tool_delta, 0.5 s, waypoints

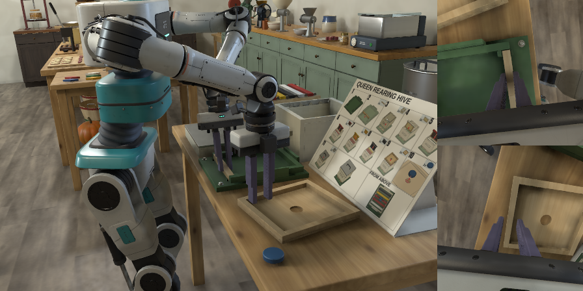R 80 455 868, 0 100 0, 90 0 44, 30. L 0 495 1135, 7 97 -23, -96 0 -27, 16. Base. Camera 529, -1 35 94, 100 4 0

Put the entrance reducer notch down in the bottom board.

R500500500 L500500501500500500511 B500500500
